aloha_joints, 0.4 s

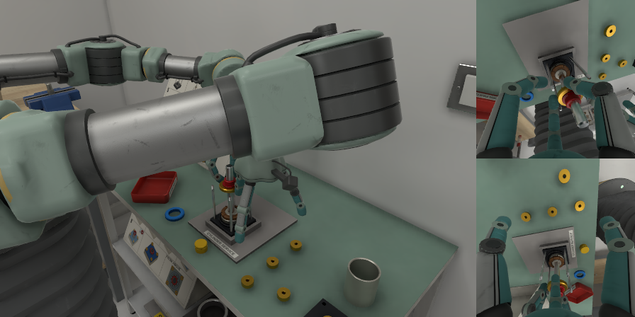R joints 104 38 -118 105 -108 82 84, 487 -204 127, -1 -1 -100, -72 70 0, 142, tips 0 -83 147, 71 41 147, -72 41 146. L joints 85 0 -90 60 -114 102 -50, 538 -72 123, -16 -15 -98, 23 -97 11, 30, tips 0 23 146, 20 -11 146, -18 -15 146. Torso joints 382. Base. Camera 81 -571 566, 60 63 -50, 71 -70 -3
[1.478, 0.007, -1.571, 1.047, -1.990, 1.778, -0.874, 0.21, 0.000, 0.023, 0.146, 0.020, -0.011, 0.146, -0.018, -0.015, 0.146, 1.807, 0.661, -2.053, 1.836, -1.888, 1.438, 1.469, 1.00, 0.000, -0.083, 0.147, 0.071, 0.041, 0.147, -0.072, 0.041, 0.146, 0.382, 0.000, 0.000, 0.000]

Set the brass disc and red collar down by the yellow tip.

[1.529, 0.006, -1.565, 1.053, -1.966, 1.819, -0.882, 0.21, 0.000, 0.023, 0.146, 0.020, -0.012, 0.146, -0.020, -0.012, 0.146, 1.859, 0.666, -2.036, 1.840, -1.852, 1.486, 1.436, 1.00, 0.000, -0.082, 0.147, 0.071, 0.041, 0.147, -0.077, 0.045, 0.143, 0.382, 0.000, 0.000, 0.000]
